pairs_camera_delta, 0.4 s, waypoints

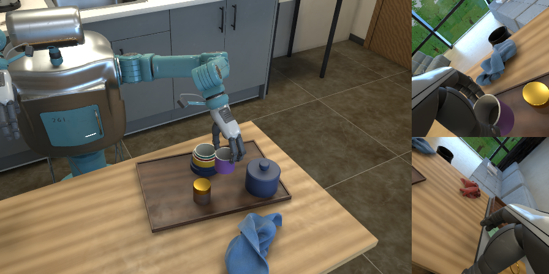R -502 -40 965, -1 78 62, 31 59 -74, 96, tips 15 -12 123, 21 106 124, 4 106 125. L 56 46 1038, -1 79 62, -63 -48 61, 52, tips 15 -11 124, 21 -79 125, 4 -78 125. Base. Camera 823, 1 -78 -62

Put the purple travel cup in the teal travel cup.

R: position x=+0 y=+0 z=+0 | L: position x=-44 y=-57 z=+44 rotation rx=+0.2 ry=-2.1 rz=-1.2 grip=-15 thumb thumb_x=+1 thumb_y=-22 thumb_z=-3 index index_x=-1 index_y=+14 index_z=-2 middle middle_x=+1 middle_y=+9 middle_z=-2 | base forward=+0 left=+0 turn_left=+0.0
